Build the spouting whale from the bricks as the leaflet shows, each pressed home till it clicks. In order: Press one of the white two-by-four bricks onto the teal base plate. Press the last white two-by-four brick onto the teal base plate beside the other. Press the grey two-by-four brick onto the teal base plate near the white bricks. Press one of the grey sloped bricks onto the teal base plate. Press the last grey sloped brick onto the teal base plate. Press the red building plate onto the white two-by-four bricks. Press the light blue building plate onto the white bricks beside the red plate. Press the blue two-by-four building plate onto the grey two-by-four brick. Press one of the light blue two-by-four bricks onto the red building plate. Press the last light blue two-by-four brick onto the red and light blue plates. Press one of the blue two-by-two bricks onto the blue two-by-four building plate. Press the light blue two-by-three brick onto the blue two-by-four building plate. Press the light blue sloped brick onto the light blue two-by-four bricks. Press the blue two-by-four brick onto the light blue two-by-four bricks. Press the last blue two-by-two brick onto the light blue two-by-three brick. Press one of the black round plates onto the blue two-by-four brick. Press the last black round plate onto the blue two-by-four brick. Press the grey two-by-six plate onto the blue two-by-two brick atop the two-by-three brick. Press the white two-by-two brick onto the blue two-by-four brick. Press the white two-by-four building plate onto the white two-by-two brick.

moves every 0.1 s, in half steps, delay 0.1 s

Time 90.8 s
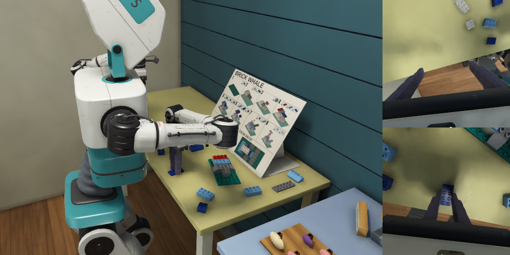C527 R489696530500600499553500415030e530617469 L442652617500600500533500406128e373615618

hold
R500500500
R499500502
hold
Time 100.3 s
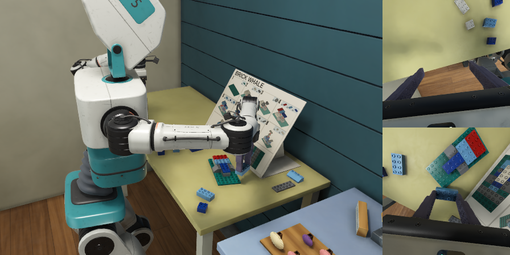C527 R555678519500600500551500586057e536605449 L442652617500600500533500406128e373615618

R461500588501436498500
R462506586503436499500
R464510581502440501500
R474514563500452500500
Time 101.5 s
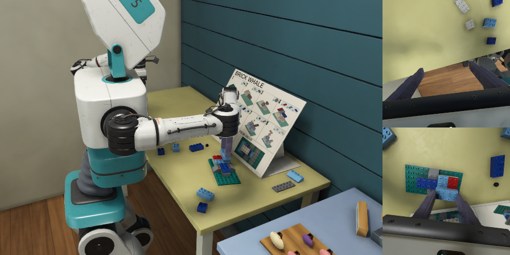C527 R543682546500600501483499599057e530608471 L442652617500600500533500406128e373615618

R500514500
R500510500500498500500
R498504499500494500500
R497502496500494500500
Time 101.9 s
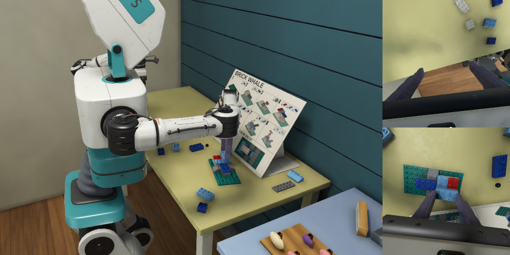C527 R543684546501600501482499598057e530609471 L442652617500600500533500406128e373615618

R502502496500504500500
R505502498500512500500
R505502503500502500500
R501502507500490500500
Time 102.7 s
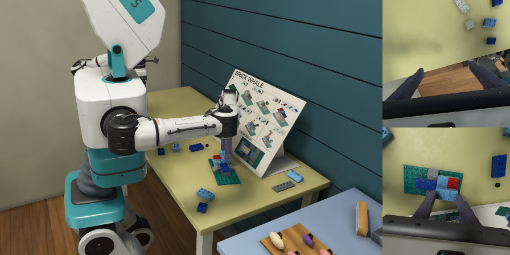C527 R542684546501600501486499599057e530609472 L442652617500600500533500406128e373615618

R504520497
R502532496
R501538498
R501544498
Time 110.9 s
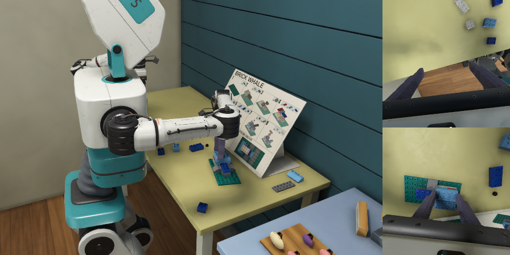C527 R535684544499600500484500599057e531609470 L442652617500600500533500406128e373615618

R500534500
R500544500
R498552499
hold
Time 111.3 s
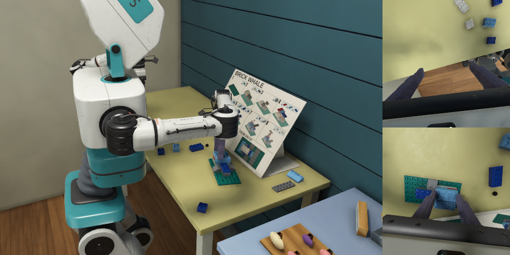C527 R535684544500600500484500599057e531609470 L441652616500600500533500406128e373615618

R498554499
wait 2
R500526500
R500504500
R500498500
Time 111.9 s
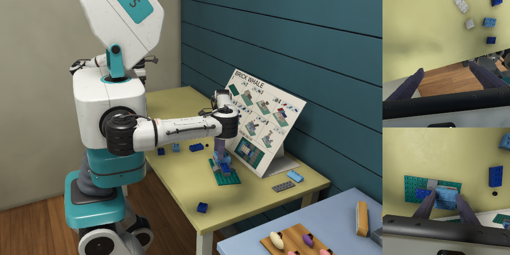C527 R535684544499600500484500599057e531609470 L442653617500600500533500406128e373615618

R500496500
hold
R501500503
R501504503
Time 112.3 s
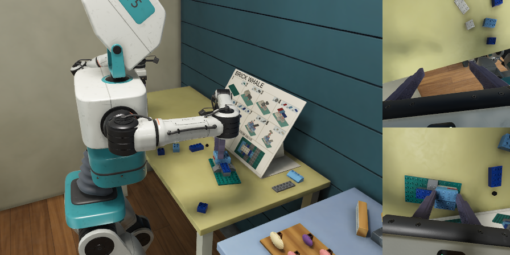C527 R535683544499600500484500599057e531609470 L442652617500600500533500406128e373615618

R500506500
R499506502
hold
R499502497
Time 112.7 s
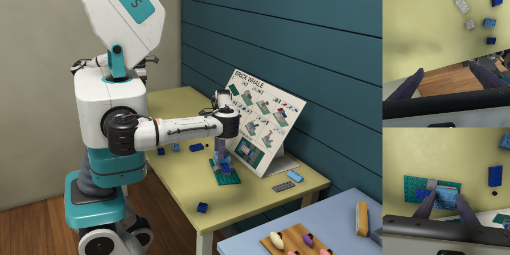C527 R535684545499600500484500599057e531609470 L442652617500600500533500406128e373615618

R501504494
R502504496
R500508500
R499520502
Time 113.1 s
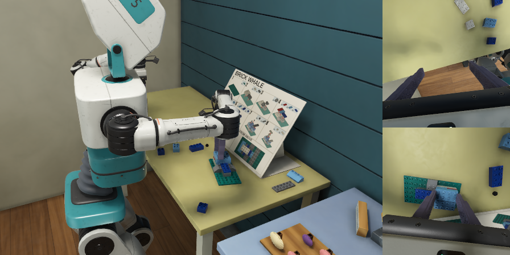C527 R535684544499600500484500599057e531609470 L442652617500600500533500406128e373615618

R499532502
R499536502
R499542502
hold
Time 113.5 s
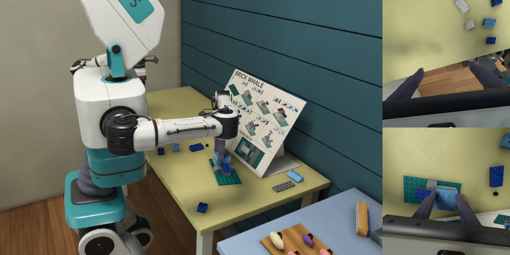C527 R535685544499600500484500599057e531610470 L441652616500600500533500406128e373615618

R500544500
hold
hold
R500522500500500500500
R500504500500500500510
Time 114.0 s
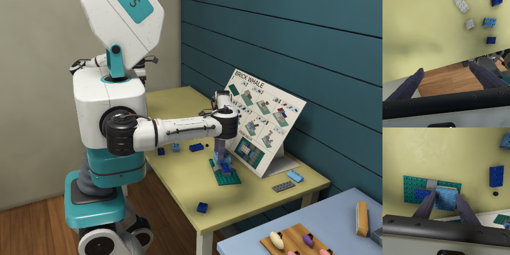C527 R535685544500600500484500599057e531610470 L441652617500600500533500406128e373615618

R499500502500500500506
hold
hold
R499496497
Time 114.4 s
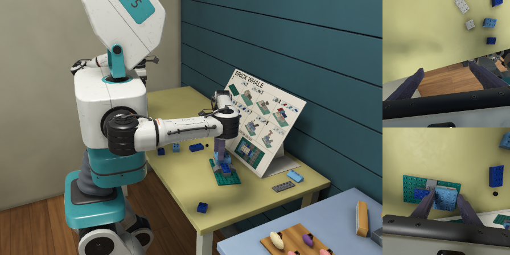C527 R535685545500600500484500599063e531609470 L442652617500600500533500406128e373615618

R498480487500504500500
R495466470500508500500
R484468435500514500500
R477480402500520500467
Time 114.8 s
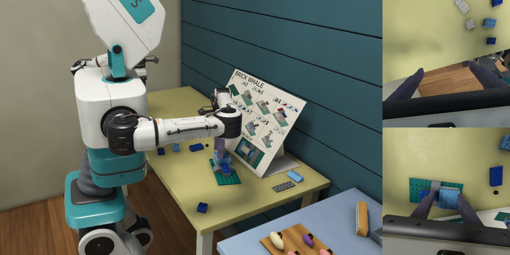C527 R534679537500600500490500600063e533606462 L442652617500600500533500406128e373615618

R475492385500522500500
R472502381499522502500
R470508380499522502500
R470510380497522501500
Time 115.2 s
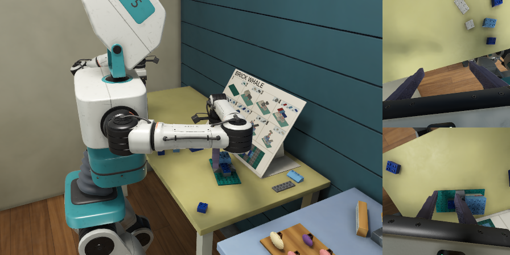C527 R527679508501600501509499600030e536605436 L442652617500600500533500406128e373615618

R471512379497522501500e479498385
R471516379498524504500e468498384
R472518381498524504500
R474520389497520501500
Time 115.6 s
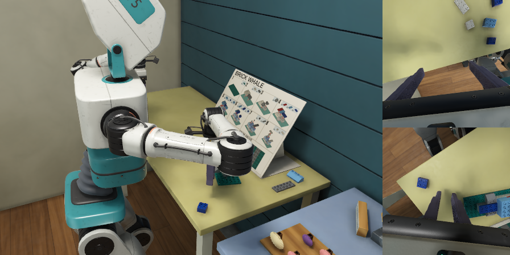C527 R522681485500600501524499597030e529605410 L442652617500600500533500406128e373615618

R479524412497516501500
R484522440499512502500
R492514469497508501500
hold
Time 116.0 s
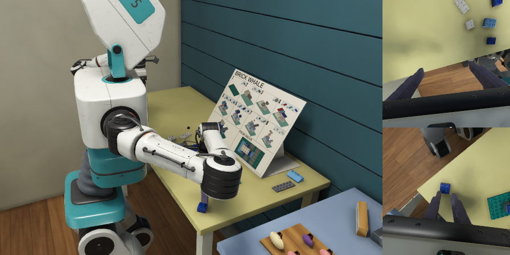C527 R519685471500600501533499594030e521607397 L442652617500600500533500406128e373615618

hold
hold
R495514502500496500500
R486528504
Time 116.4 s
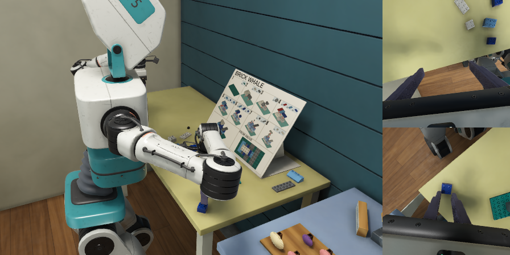C527 R518687471500600500533500595030e522608397 L442652617500600500533500406128e373615618

R487534502500496500500
R492530503
R497518501
R500506500
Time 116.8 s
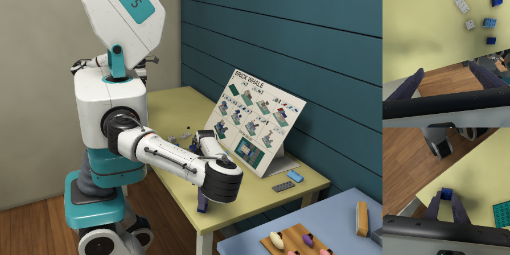C527 R516693472500600500531500595030e522611398 L442652617500600500533500406128e373615618

hold
R500502500500500500471
hold
hold
hold
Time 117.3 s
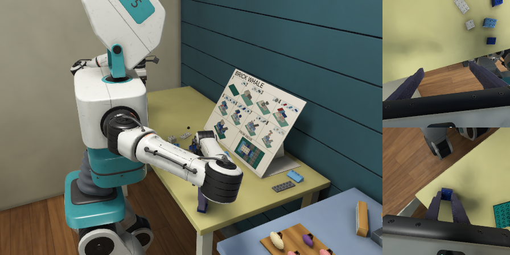C527 R516693472500600500531500595025e522611398 L442652617500600500533500406128e373615618

hold
hold
R503484508500506500500
R508464520500516500500
R521454547500530500500
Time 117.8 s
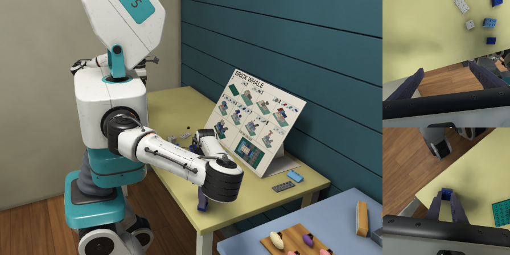C527 R517689474500600500536500593025e523610400 L442652617500600500533500406128e373615618

R532458576500542500500e543478572
R539464593499548502500
R543470599502550501500
R543476599503550499500
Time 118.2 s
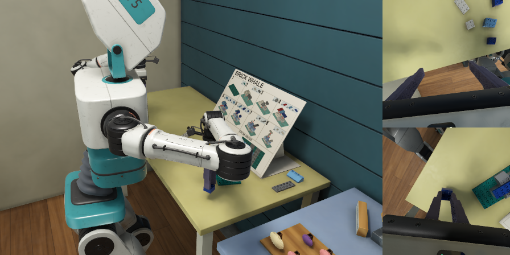C527 R525681493499600499566501575025e532606419 L442652617500600500533500406128e373616618

R542480601501548498500
R544484602501548498500
R544486602501550498500
R543488599501550498500
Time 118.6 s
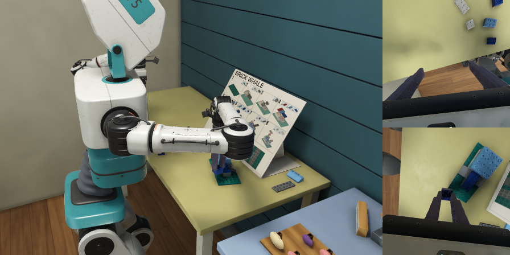C527 R535676518499600499591502541025e536605441 L442652617500600500533500406128e373616618

R541492594501546498500
R532500573503536499500
R522508548504526497500
R515508524502514496500
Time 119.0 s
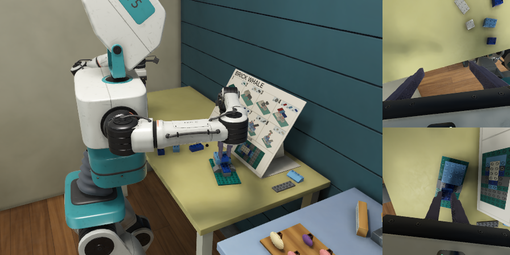C527 R541676532499600500598501518025e535606457 L442652617500600500533500406128e373616618

R505504507
hold
hold
R501504498
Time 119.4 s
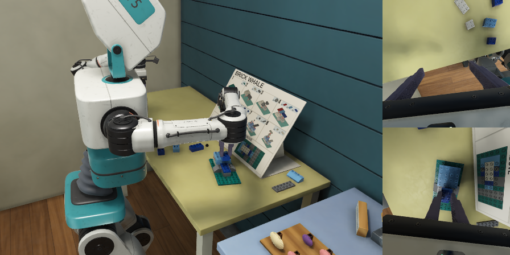C527 R541677533500600500599500516025e534606458 L442652617500600500533500406128e373616618

R500512496498500499500
R500522496
R500528500
R499524502
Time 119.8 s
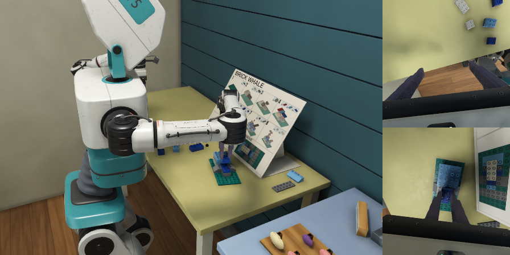C527 R541682532500600499599500516025e534608458 L442652617500600500533500406128e373616618

R500516504
R501510503
R500508500
R497504501
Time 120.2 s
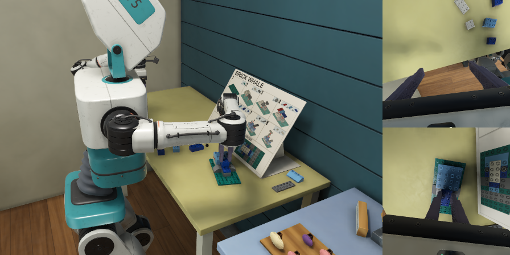C527 R541684533500600499599500516025e534609459 L442652617500600500533500406128e373616618

R496504500
R500504500
R504504500
R504506500
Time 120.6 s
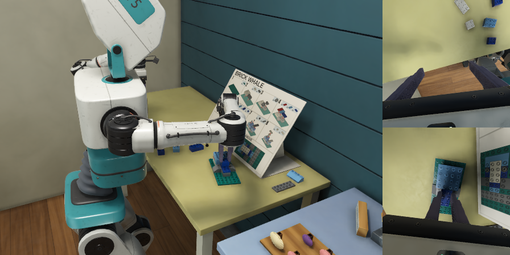C527 R541684533500600499599500516025e534609459 L442652617500600500533500406128e373616618

R500508500
R498516499
R498524499
R498530499
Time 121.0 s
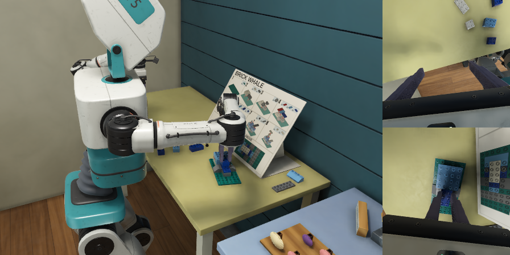C527 R541684533500600499599500516025e534609459 L441652617500600500533500406128e373615618

R498534499
hold
hold
R498516499
R498500499
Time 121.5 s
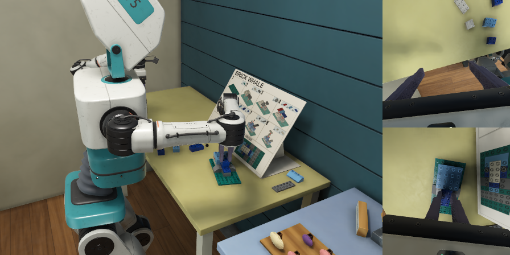C527 R541684533500600499599500516025e534609459 L441652617500600500533500406128e373616618

R498496499502502501500
hold
hold
hold
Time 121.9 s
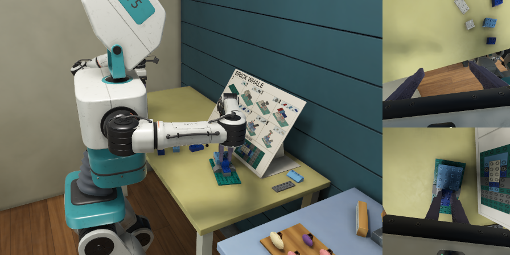C527 R541683533500600500599500515025e534609458 L442652617500600500533500406128e373616618

R499504502
R499506502
R498506499
R498504499
R500504500
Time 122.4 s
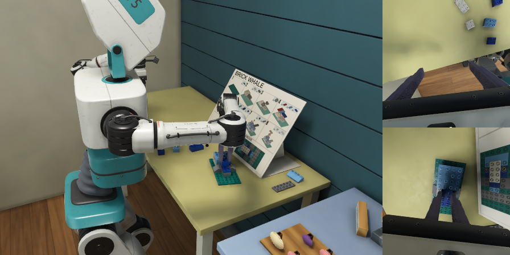C527 R541684533500600500599500515025e534609458 L442652617500600500533500406128e373616618

R504504500
R504506500
R498508499
R496516498
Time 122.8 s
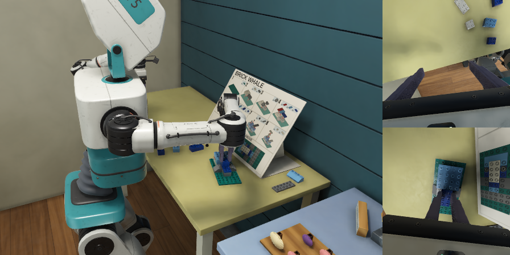C527 R541684533500600500599500515025e534609459 L442652617500600500533500406128e373616618

R496524498
R498528499
R498534499
hold
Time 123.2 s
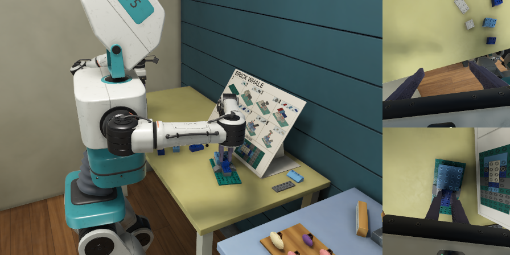C527 R541684533501600500599499515025e534609459 L441652617500600500533500406128e373615618

hold
R498516499
R501500498499498502500
R501496498
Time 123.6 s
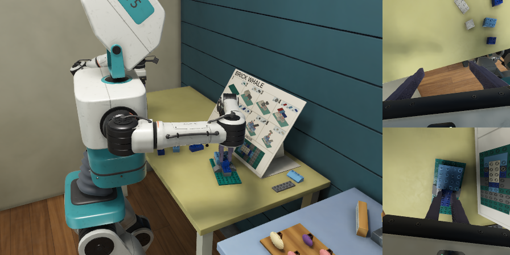C527 R541684533500600500599500516025e534609459 L442653617500600500533500406128e373616618

hold
hold
R501500503
R501504503
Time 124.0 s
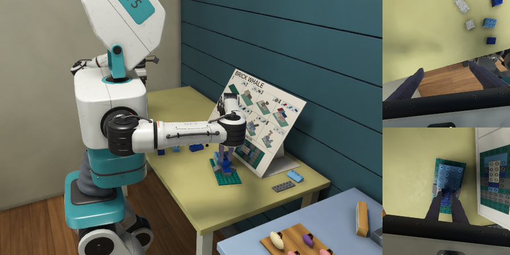C527 R542683533500600500599500516025e534609459 L442652617500600500533500406128e373616618

R500506500
R498506499
hold
R502502501
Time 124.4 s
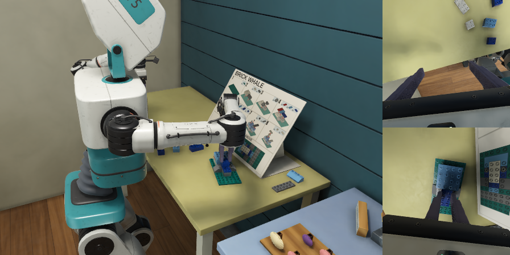C527 R542684533500600500599500516025e534609459 L442652617500600500533500406128e373616618

R506502501
R504504500
R498506499
R496514498
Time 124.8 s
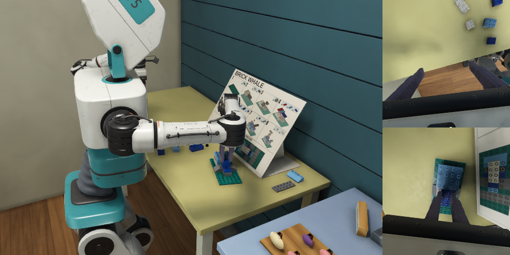C527 R542684533500600500599500516025e534610459 L442652617500600500533500406128e373616618

R496520498
R498522499
R498526499
hold
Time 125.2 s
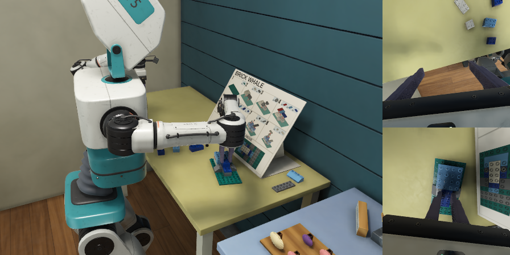C527 R542685533500600500599500516025e534610459 L441652617500600500533500406128e373615618

hold
R498514499
R498502499499500502510
R498500499500500500506
hold
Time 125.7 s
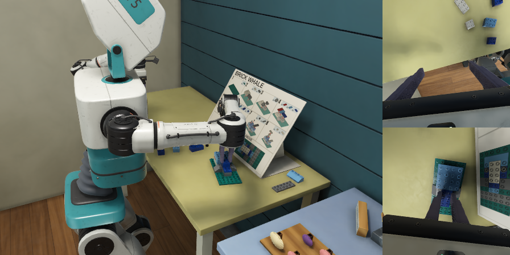C527 R542685533500600500599500516025e534610459 L442652617500600500533500406128e373616618

hold
hold
hold
R498496499500502500500
R497486496500508500500
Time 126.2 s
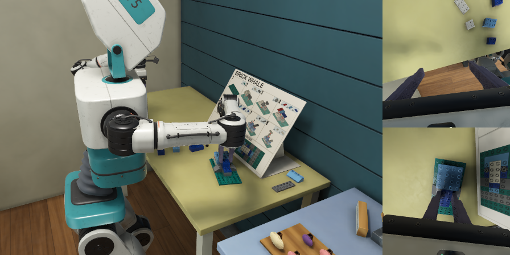C527 R542685533500600500599500516031e534610459 L442652617500600500533500406128e373616618

R495474493500516500500
R481476476500532500500e505482473
R468488458499546502500e507484456
R461500450499554502500
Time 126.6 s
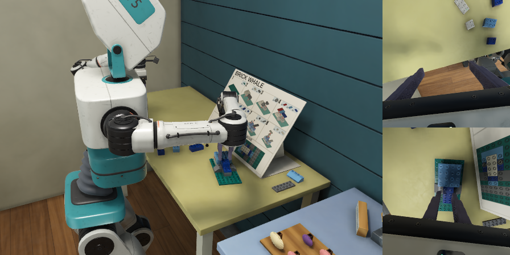C527 R539680529500600500600500498031e535606453 L442652617500600500533500406128e373615618

R457510448500558500500
R459516449500558500500
R462520453499554502500
R471520465499542502500
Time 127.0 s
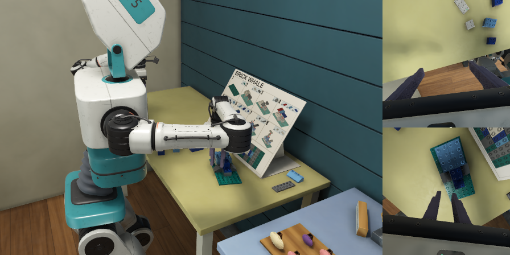C527 R530682518501600500590500456031e536607442 L442652617500600500533500406128e373615618

R483518477499530502500
R492512489499516502500
hold
hold
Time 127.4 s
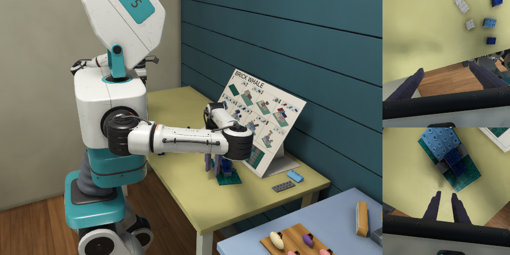C527 R527686514500600500580500440031e536609439 L442652617500600500533500406128e373615618

hold
B500500503
B500500511
B500500523
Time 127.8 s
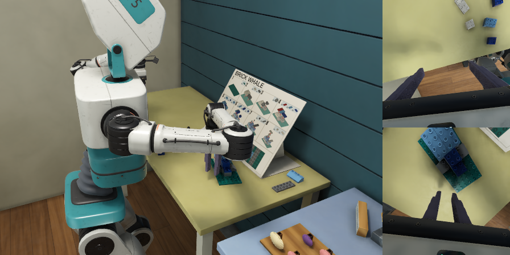C527 R526686515499600500581500441031e537609441 L440652617500600500535500406128e371615618

R499500502 L497500501 B500500535
B500500545
R499500502 B500500554
B500500562
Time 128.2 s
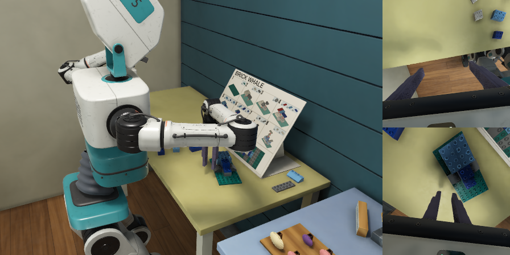C527 R523686528499600500588500452031e543609456 L423652618500600500547500412128e355615609

R499500502 B500500569
L498500499 B500500573
B500500576
B500500576
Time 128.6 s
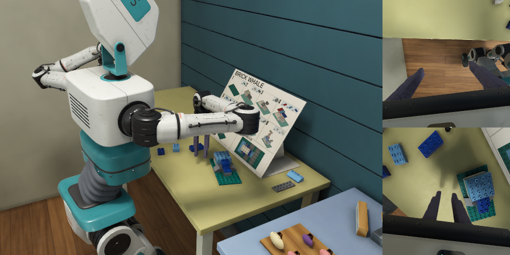C527 R513686549499600500596500473031e548609483 L396652614500600500565500424128e332616590

B500500574
B500500571
B500500566
B500500559
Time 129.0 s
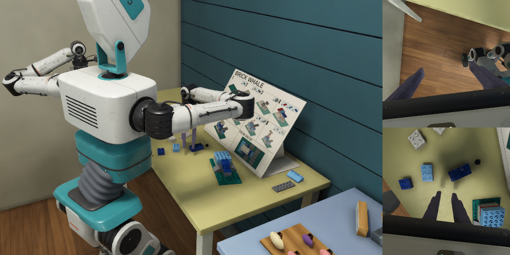C527 R499686566500600499600500495031e548609510 L371652604500600500580500440128e313616567

B500500550
B500500541
R501500498 L502500501 B500500530
B500500518
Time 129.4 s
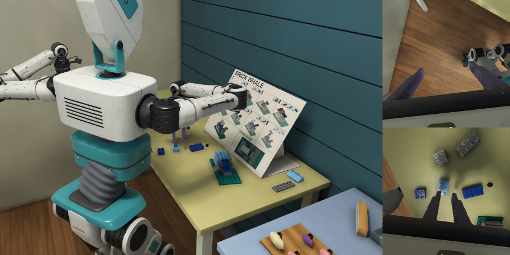C527 R489685575500600499600500508031e545609526 L357652596500600500587500451128e305616552

hold
R503500499 L502500501
hold
hold
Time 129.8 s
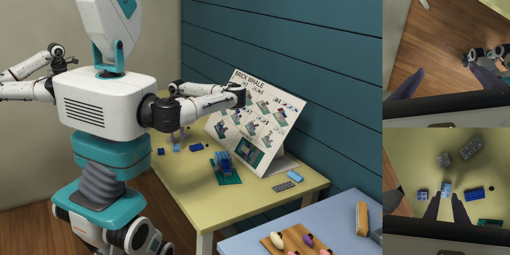C527 R489686576500600500600500509031e545609527 L356652596500600500588500452128e304615551

hold
R497512510500502500500
R493526517500504500500
R493534517500504500500
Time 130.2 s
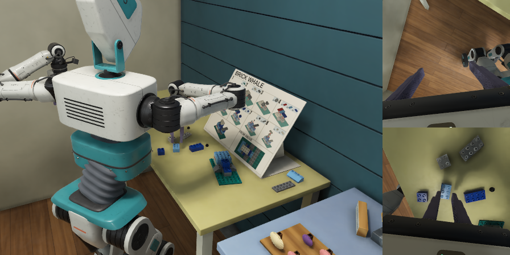C527 R488688577500600500600501507031e543610528 L356652596500600500588500452128e304615551

R497532510
R498520504
hold
hold
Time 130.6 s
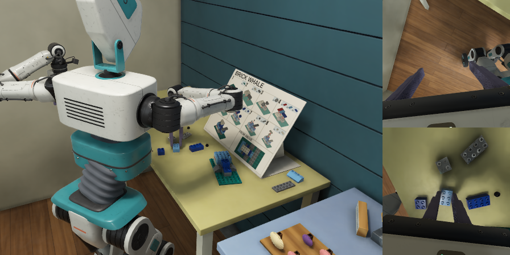C527 R487693579500600500600500507031e542613529 L356652596500600500588500452128e304615551

R500500500501502498470
hold
R500502500500500500500
hold
hold
